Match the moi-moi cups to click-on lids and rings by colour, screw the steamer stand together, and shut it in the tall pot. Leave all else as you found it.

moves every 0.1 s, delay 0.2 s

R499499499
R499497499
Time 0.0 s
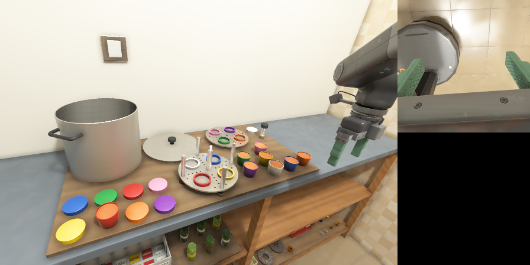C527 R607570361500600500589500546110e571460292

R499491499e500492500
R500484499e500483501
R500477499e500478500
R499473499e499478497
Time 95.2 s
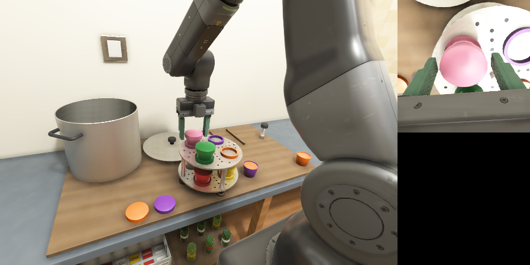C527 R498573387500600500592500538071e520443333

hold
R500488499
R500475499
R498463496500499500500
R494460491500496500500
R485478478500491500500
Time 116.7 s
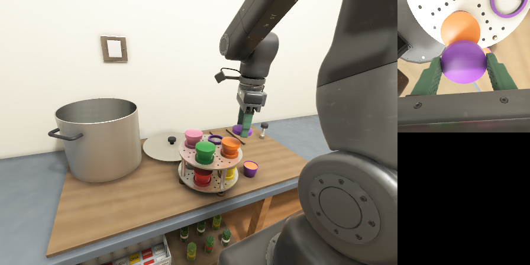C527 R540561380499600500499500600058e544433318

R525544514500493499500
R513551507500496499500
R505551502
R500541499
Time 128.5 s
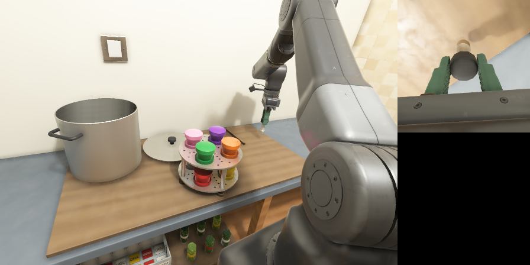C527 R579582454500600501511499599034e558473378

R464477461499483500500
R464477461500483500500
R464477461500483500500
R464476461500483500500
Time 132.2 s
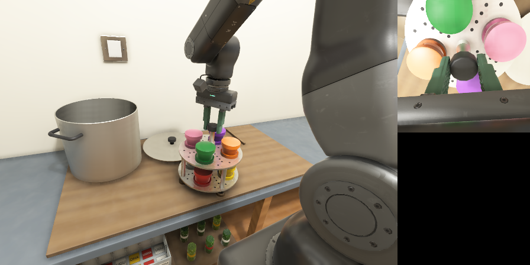C527 R513564382500600500415500552034e532436323

R500502500500523500500
R500502500500546500500
R500502500500555500500
R500502500500555500500
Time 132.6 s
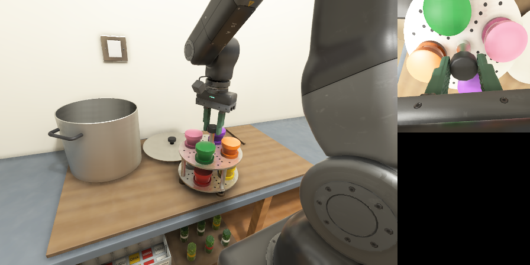C527 R513564382500600500429500570034e532436323

R500502499500555500500
R500502499500556500500
R500502499500556500500
R500502499500556500500
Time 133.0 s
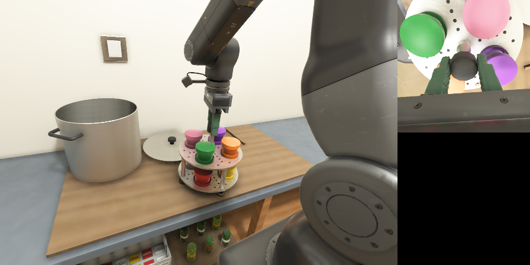C527 R513564382500600500501500600034e532436323

R500502499500555500500
R500502499500555500500
R500502499500556500500
R500502499500556500500
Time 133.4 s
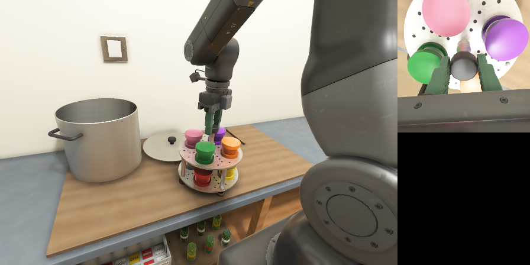C527 R513564382500600500574500567034e531436323

R500502499500556500500
R500502499500556500500
R500502499500555500500
R500502499500555500500
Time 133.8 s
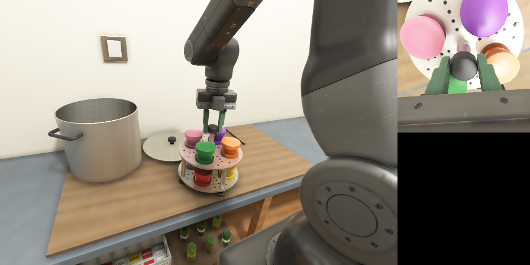C527 R513564382500600500600500491034e531436324

R500502499500556500500
R499502499500556500500
R499502499500556500500
R499502499501556500500
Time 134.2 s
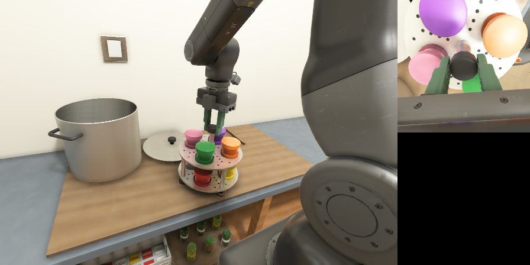C527 R513565382500600500562500422034e531436324

R499502499501555500500
R499501499500555501500
R499501499501556501500
R499501499501552500500
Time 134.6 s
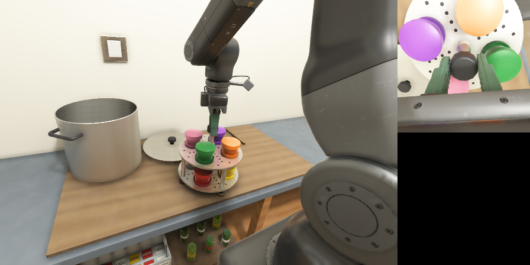C527 R513565382501600500485500401034e532436324

R499501500500533500500
hold
R499501500501503500500
hold
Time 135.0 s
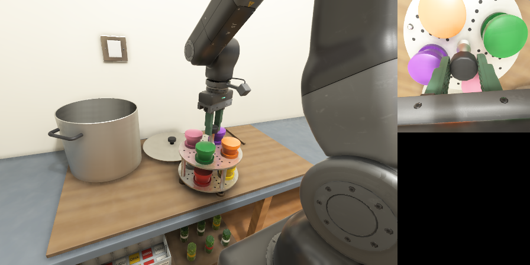C527 R513565382500600500432500426034e532436324

hold
R499501500500500500512
hold
hold
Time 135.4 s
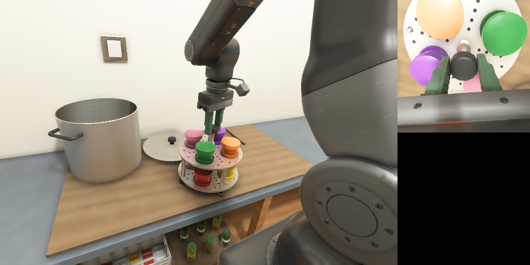C527 R513565382500600500432500427034e532436324

R500501499
R501500499501496500500
R501499499500477500500
R500499499500456500500
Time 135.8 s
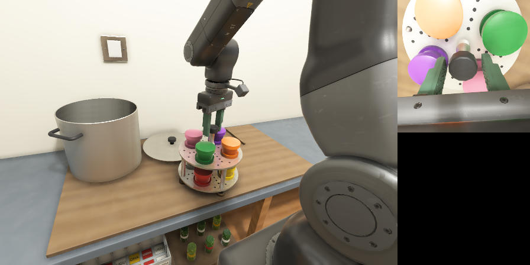C527 R513565382500600500433500426046e531436324

R500500500500447500500
R500500499500445500500
R501500499500444500500
R501499499500444500500
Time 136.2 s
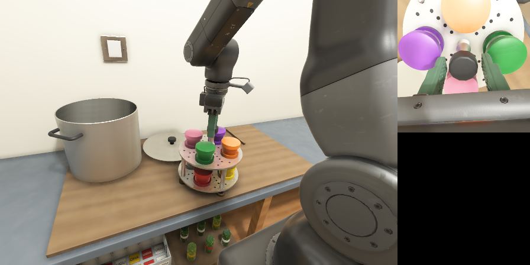C527 R513565382500600500499500400046e531436324

R501499500500445500500
R500500500500445500500
R500500499500444500500
R500500499500444500500
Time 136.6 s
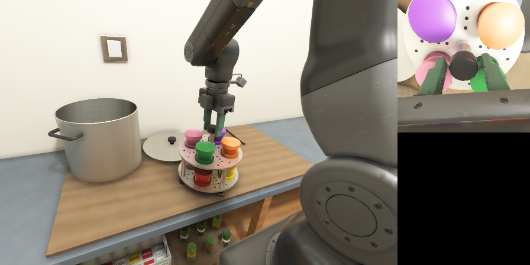C527 R513565382500600500573500432046e531436324

R500499499500445500500
R501499499500445500500
R501499500500444500500
R501500500500444500500
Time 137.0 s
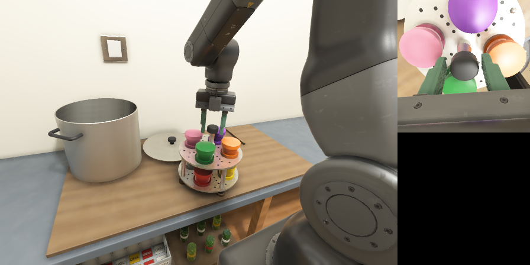C527 R513565382500600500600500508046e531436324

R500500499500445500500
R500500499500445500500
R500500499500444499500
R500500499500444499500
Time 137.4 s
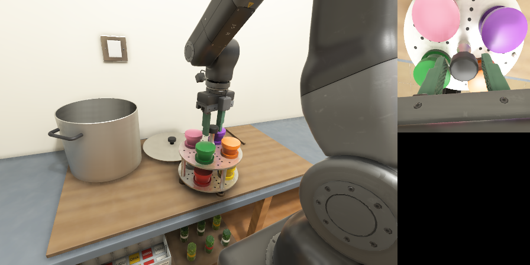C527 R513565382500600500562500579046e531436324

R500499499500445500500
R501499500500445500500
R501499500500444500500
R500500499500444500500
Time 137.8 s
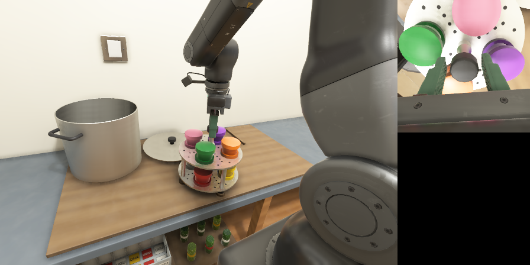C527 R513565382500600500484500599046e531436324

R500500499500445500500
R501499499500445500500
R501499499500444500500
R501500499500444500500
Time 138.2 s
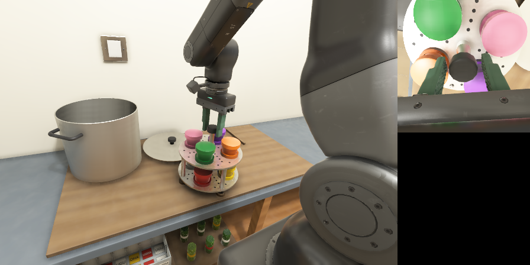C527 R513565382500600500416500555046e531436324

R500500500500445500500
R500499500500449500500
R500499499500467500500
hold
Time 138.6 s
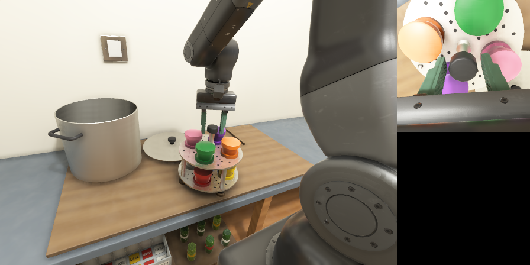C527 R513565382501600500403501477046e531436324

hold
R501500500500500501475
hold
hold
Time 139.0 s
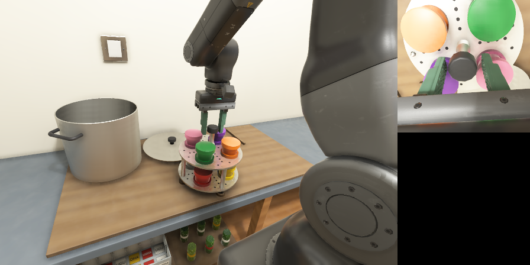C527 R513565382500600500406500467046e531436324

hold
hold
hold
R500499499500504500500
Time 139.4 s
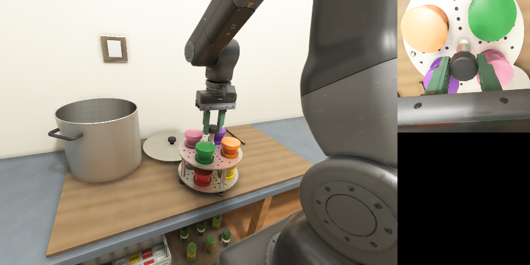C527 R513565382500600500406500467034e531436324

R500499499500523500500
R500499499500544500500
R500499499500554500500
R500499499500555500500
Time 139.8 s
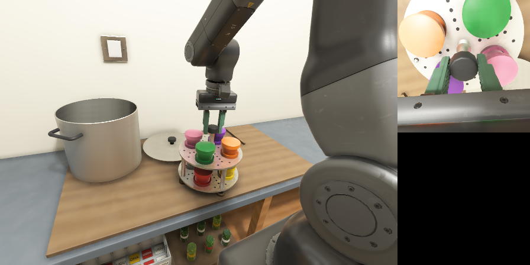C527 R513565382500600500400500500034e531436324

R500499499500555500500
R500499499500556500500
R500499499500556500500
R500499499500555500500
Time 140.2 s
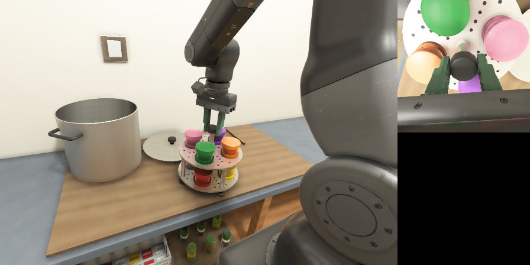C527 R513565382500600500432500573034e531436324

R500499499500555500500
R500499499500556500500
R499499499500556500500
R499499499500555500500
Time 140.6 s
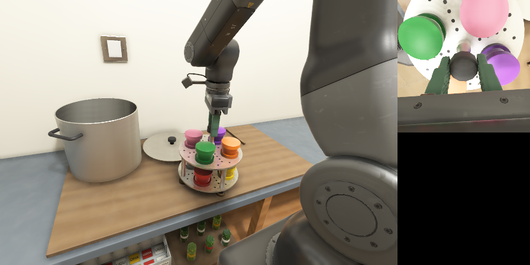C527 R513565382500600500508500600034e531436324

R500499499500555501500
R500499499500556501500
R500499499500556500500
R500499499500556500500
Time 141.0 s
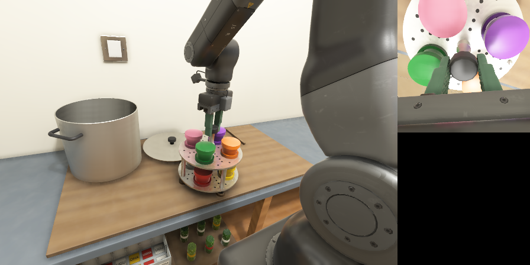C527 R513565382500600500579500562034e531436324

R500499499500556501500
R500499499500555500500
R500499500500555500500
R500499499501556500500
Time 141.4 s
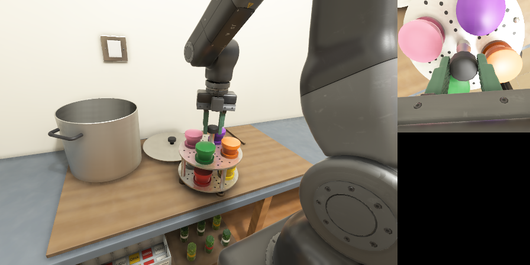C527 R513565382500600500599500484034e531437324

R500499499501556500500
R500499499500555500500
R500498499500555501500
R500498499501556501500
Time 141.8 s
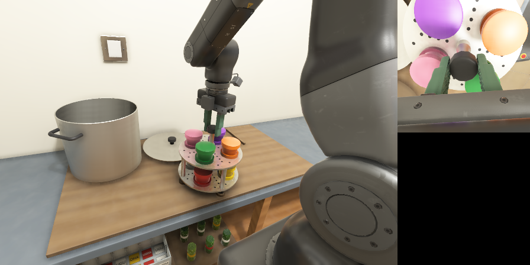C527 R513565382501600500555500417034e531437324

R500498499500556500500
R500498499500556500500
R500498499501556500500
R500498499501552500500
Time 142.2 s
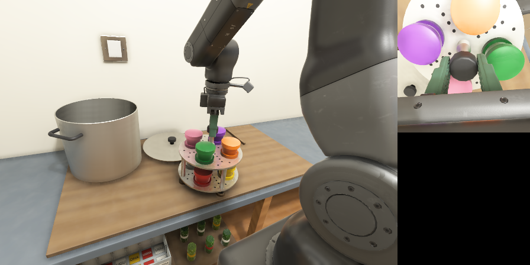C527 R513565382500600500475500403034e531437324

R500498499501532500500
R500498499501512500500
hold
hold
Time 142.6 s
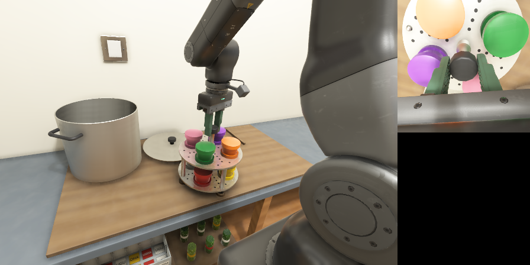C527 R513565382500600500432500427034e531437324

R500498499500499500512
hold
hold
hold
hold
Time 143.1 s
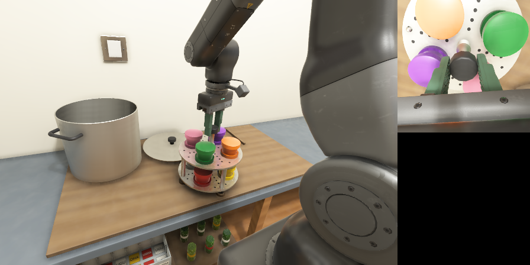C527 R513565382500600500432500426034e531437324

hold
R501500499500497500500
R501500499500477500500
R500500499500456500500
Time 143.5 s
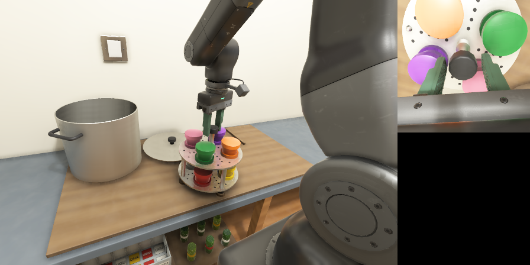C527 R513565382500600500434500425046e531436324

R500500500500447500500
R501499500500445500500
R501499499500444500500
R500499499500444500500
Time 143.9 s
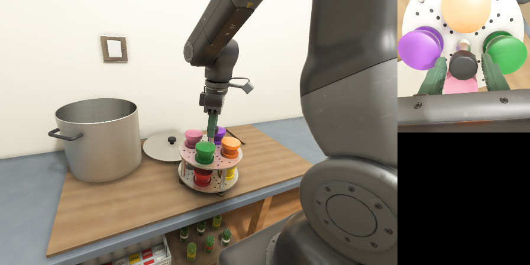C527 R513565382500600500500500400046e531437324

R500500499500445500500
R501500499500445500500
R501500499500445500500
R500499500500444500500
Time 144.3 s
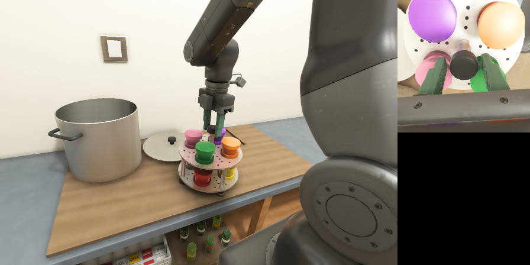C527 R513565382500600500574500432046e531436324

R500499500500444500500
R500500499500445500500
R501500499500445500500
R501499499500444500500
